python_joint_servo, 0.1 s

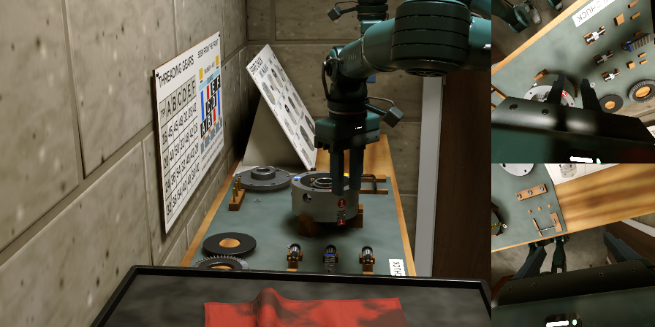R joints 128 73 -113 114 106 -98 41, 378 -341 244, -1 0 -100, -1 -100 0, 110. L joints 105 29 -110 107 99 -75 -149, 421 91 123, 0 0 -100, 68 73 0, 31. Torso joints 428. Base. Camera 406 1196 505, 16 -94 -30, -99 -16 -3
right.servo_j([2.242, 1.267, -1.975, 1.994, 1.850, -1.713, 0.714])
right.gripper.move(0.110)
left.servo_j([1.829, 0.511, -1.915, 1.863, 1.728, -1.304, -2.602])
left.gripper.move(0.031)
torso.move(0.428)
base.move(0.000, 0.000, 0.000)

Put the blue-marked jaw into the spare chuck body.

right.servo_j([2.243, 1.266, -1.974, 1.992, 1.852, -1.716, 0.714])
left.servo_j([1.860, 0.568, -1.944, 1.880, 1.743, -1.300, -2.262])
left.gripper.move(0.034)
torso.move(0.427)
